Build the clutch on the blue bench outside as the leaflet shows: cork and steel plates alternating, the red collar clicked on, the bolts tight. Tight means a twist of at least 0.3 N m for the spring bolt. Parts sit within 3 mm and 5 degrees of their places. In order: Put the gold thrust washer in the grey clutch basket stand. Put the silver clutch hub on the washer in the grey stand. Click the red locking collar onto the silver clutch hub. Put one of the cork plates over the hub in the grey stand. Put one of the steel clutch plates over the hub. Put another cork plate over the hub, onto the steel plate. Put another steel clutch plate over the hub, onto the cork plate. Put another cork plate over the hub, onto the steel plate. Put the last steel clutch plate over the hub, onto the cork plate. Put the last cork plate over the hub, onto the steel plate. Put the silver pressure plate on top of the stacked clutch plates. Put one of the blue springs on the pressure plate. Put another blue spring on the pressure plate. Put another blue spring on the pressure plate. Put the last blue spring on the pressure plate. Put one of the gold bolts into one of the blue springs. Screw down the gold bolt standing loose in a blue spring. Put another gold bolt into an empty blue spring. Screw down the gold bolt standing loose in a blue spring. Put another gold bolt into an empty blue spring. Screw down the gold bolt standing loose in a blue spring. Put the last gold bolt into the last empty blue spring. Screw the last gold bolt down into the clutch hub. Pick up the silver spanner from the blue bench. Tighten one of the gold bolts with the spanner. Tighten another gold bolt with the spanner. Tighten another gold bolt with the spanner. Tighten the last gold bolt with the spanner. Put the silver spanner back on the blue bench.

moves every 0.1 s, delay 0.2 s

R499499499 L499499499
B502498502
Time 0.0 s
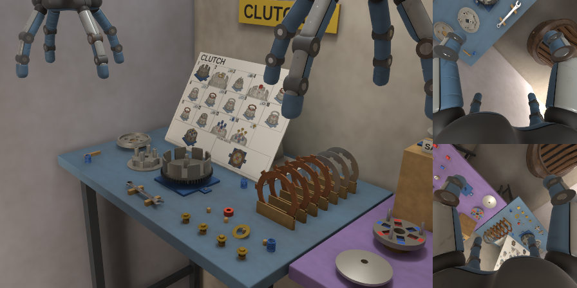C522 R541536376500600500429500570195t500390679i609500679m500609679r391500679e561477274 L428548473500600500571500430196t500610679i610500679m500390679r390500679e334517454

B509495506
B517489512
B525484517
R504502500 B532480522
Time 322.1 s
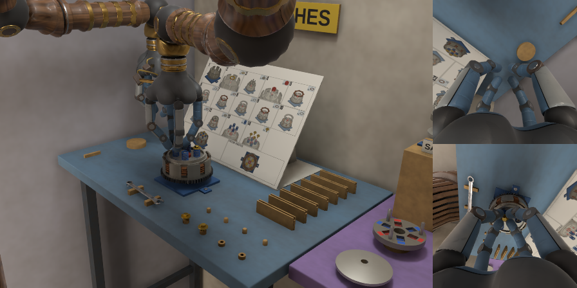C522 R479600492500600499600500505015t500484679i517500679m500519680r482500680e514520394 L462598555500600500420500439026t500523679i523500679m500477679r477500679e391522479

R500502498500550499500t500505497m501493496r507498497e490499501
R499502498500550500500i495499498m501492496
R499498498500536500500r507498496
R499494497500516500500r507498496
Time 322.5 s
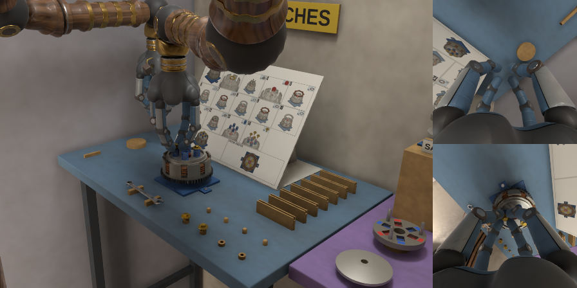C522 R479600492500600500577500436015t500485679i517500680m501519680r482500680e511522393 L462598555500600500420500439026t500523679i523500679m500477679r477500679e391521479

R499494497t500503498i494499497m499491496
R500497497t500498501m499493497r501500500
Rt500496502i500501500m498495498r498501502
Ri502501501m498496498r497501502
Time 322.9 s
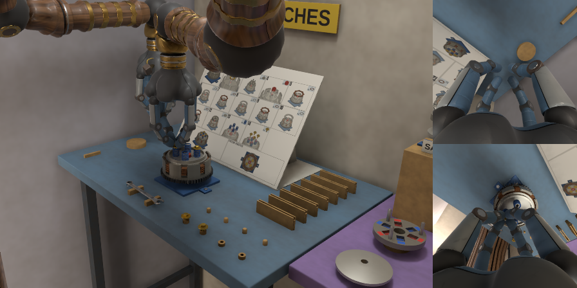C522 R479598492500600500568500426007t500488677i514499678m501514678r487499677e511523392 L462598556500600500420500439026t500523679i523500679m500477679r477500679e391522479

Rm498497498
R499499498500485500500
R499499499500465500500m499498499r499500500
R500499499500454500500m499499499
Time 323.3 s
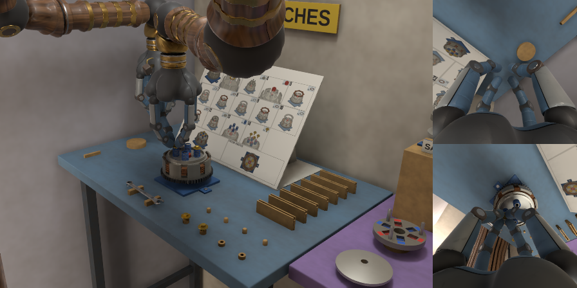C522 R479598492500600500574500433010t500484679i515500679m500514678r484500679e511523392 L462598556500600500420500439026t500523679i523500679m500477679r477500679e391522479

R501499499501451501500e506491507
R500499499500451501500
R500499498500451501500m502498499
R500499498500451501500m501501501
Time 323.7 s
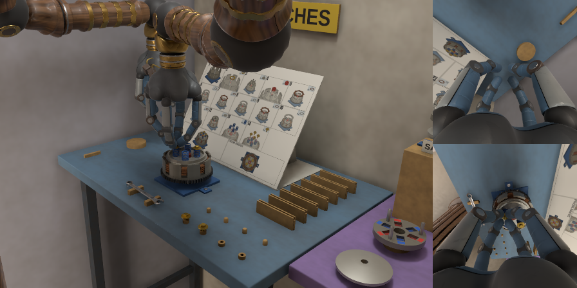C522 R479598492500600500600500498010t500484679i516500679m499514677r484500679e514521394 L462598556500600500420500439026t500523679i523500679m500477679r477500679e391521479

R501499498500451500500m502501501e504490506
R500499498500452500500m501502502
R501499498500452501500m501502502
R500499498500451501500m501503502
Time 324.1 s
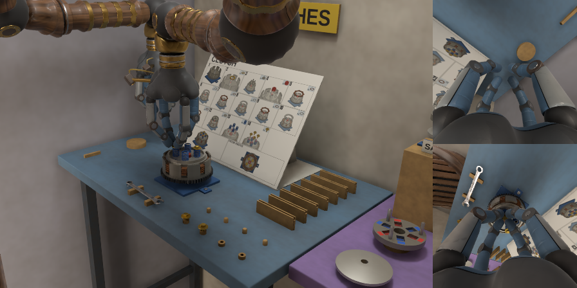C522 R479598492501600500575499566010t500484679i516500679m500514678r484500679e517519395 L462598555500600500420500439026t500523679i523500679m500477679r477500679e391522479

R500498499500451500500m500501500
R500498498500451500500e501488507
R501499498500451500500
R501499498500451501500
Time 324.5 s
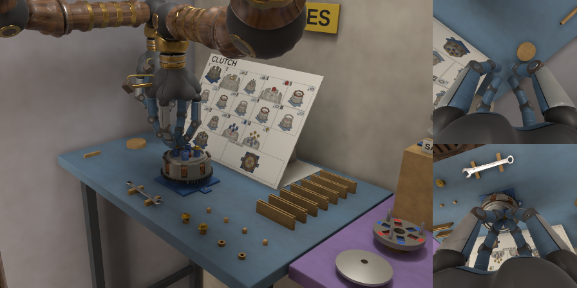C522 R479598492500600500510500599012t500484679i516500679m500516679r484500679e520516396 L462598556500600500420500439026t500523679i523500679m500477679r477500679e391522479

R500499498500451501500
R500499498500451500500
R500499498500451500500e499488508
R500499498500451500500
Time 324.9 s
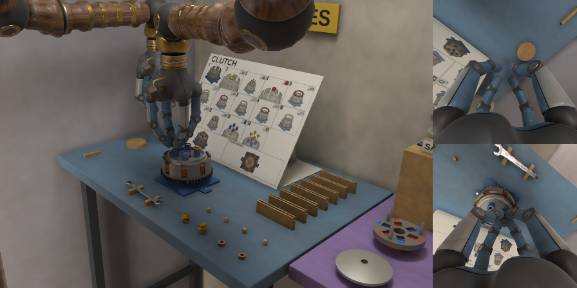C522 R479598492500600500440500580012t500484679i516500679m500516679r484500679e522514397 L462598556500600500420500439026t500523679i523500679m500477679r477500679e391521479

R501498499500452500500
R500499498500452500500
R500498498500451500500
R499498498500451501500
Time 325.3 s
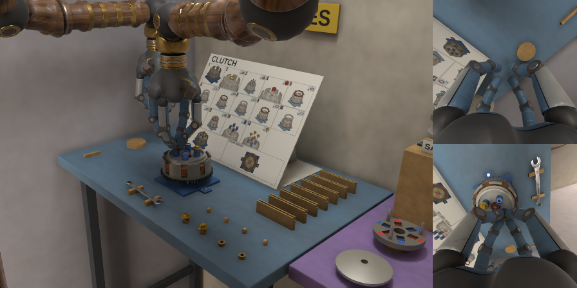C522 R479598492500600500402500519012t500484679i516500679m500516679r484500679e523511398 L462598556500600500420500439026t500523679i523500679m500477679r477500679e391522479

R500498498500451500500e497490506
R500499498500451500500
R500499499500451500500
R500499498500451500500
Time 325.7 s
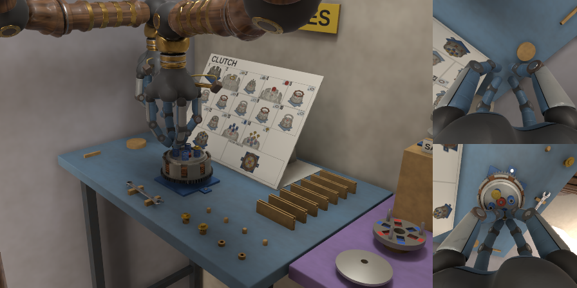C522 R479598492500600500415500447012t500484679i516500679m500516679r484500679e524508399 L462598556500600500420500439026t500523679i523500679m500477679r477500679e391521479

R500498498500451501500
R500499498500451501500e499488505
R500499498501452500500e501478510
R501502499501468500500e498481509
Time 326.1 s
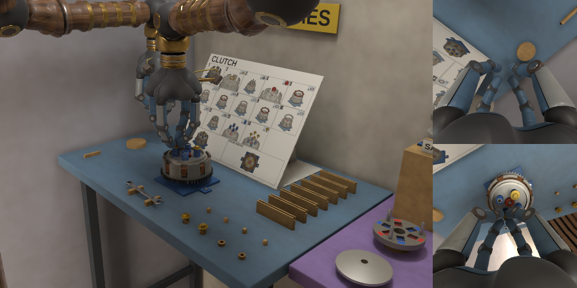C522 R479598492500600499474499403012t500484679i516500679m500516679r484500679e525505401 L462598556500600500420500439026t500523679i523500679m500477679r477500679e391522479

R501506498
R500506498500514501500i501500500e489513497
R499505497500536501500e485528491
R499505497500547500500e485526491
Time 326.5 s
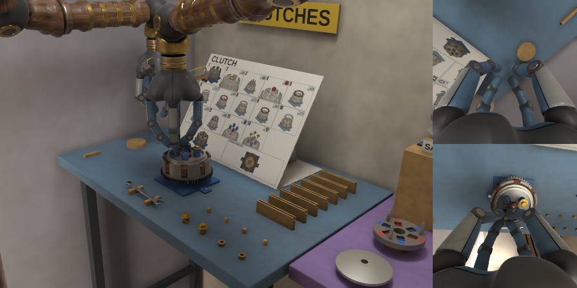C522 R479599493500600500494500400013t500484679i515500678m500517679r484500679e526502402 L462598555500600500420500439026t500523679i523500679m500477679r477500679e391521479

R499505497500549500500i502500501
R499505497500549500500i503501502
R499504497500549500500
R499504497500549500500i503502502
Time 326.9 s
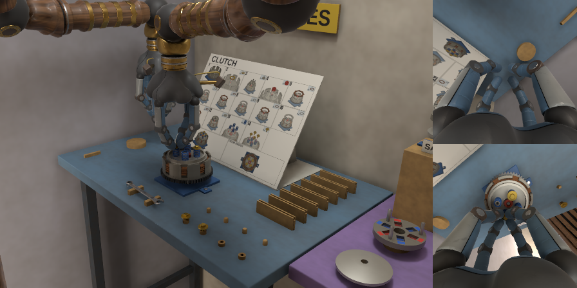C522 R479599492500600500425500434012t500484679i515498678m501516679r484500679e523510399 L462598555500600500420500439026t500523679i523500679m500477679r477500679e391522479

R499505497500549500500i503503502m498500500
R499504497500549500500
R499504497500549500500i504504503e492503499
R499504498500549500500i504504503m499500501
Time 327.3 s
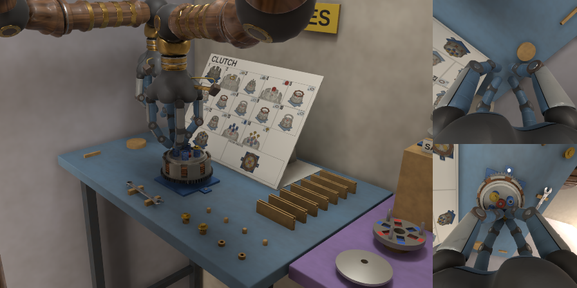C522 R479599492500600500400500492013t500484679i515498678m500516679r484500679e521513398 L462598555500600500420500439026t500523679i523500679m500477679r477500679e391522479

R499503498500549500500i501503501
R499503497500550500500
R499503496500551500500i497501499
R499502496500551500500i497500498m501499499
